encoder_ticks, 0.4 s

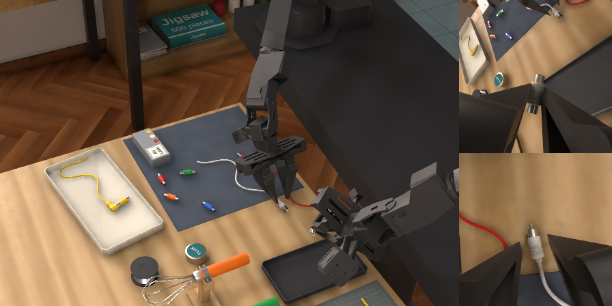R joints 54 41 86 30 38 111, 324 6 778, -8 42 -90, 98 19 0, 24. L joints 28 1 134 76 28 7, 357 206 900, 26 -65 -71, -59 48 -65, 10. Camera 855 951 1876, -30 -68 -67, -93 38 3
2665,2519,3030,2395,2483,3316,24,2368,2064,3574,2909,2368,2125,10

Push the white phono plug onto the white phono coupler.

2667,2534,3030,2401,2471,3308,25,2368,2063,3574,2909,2368,2125,6
